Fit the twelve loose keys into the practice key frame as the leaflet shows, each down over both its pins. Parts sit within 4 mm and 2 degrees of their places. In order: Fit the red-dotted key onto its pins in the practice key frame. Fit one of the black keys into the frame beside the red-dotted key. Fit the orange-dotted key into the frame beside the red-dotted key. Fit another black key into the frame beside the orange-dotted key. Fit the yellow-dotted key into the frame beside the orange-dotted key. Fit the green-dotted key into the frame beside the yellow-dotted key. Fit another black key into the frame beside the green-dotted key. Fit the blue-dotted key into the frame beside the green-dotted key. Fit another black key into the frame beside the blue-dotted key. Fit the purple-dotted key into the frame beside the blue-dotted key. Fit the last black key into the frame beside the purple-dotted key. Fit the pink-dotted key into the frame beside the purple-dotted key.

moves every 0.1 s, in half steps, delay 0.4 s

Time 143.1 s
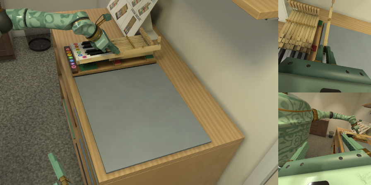C543 R449643329448507585577462550110e440682237 L490672497565571526538498408011e383634471

L499498498
hold
L500498500
hold
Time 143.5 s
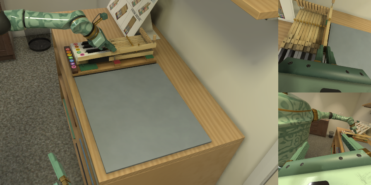C543 R449643329448507585577462551110e440682237 L487676502565571526539499408011e381635471

L498500501
L496504502501500497500
L496506505
L496508505500500496500
L496506502
L498504501
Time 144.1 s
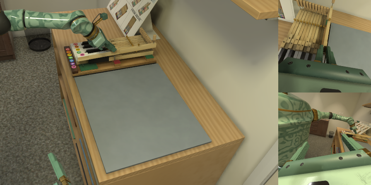C543 R449643329448507585577462551110e440682237 L487676503566570527539499408011e381635471

L500504500
L500508500
L499510498
L499508498
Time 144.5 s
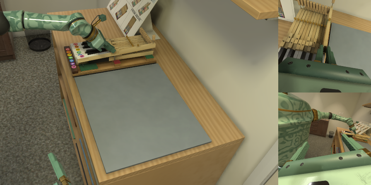C543 R449643329448507585577462551110e440682237 L487678504567569527539498408011e380636471

L499510498501500502500
L500510500
L500508500499502503500
L500508500
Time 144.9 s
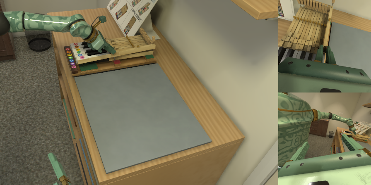C543 R449643329448507585577461551110e441682237 L487680504567569527539498408011e380636471

L500510500
L499510498500500500500
L500510500498500501500
L500508500
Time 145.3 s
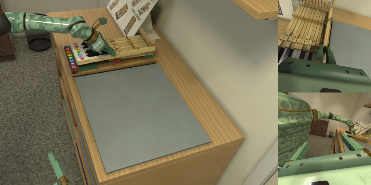C543 R449643329448507585577462551110e440682237 L487682504566571526538498408011e381636471

L500508500
L500508500501500502500
L500506500499500503500
hold
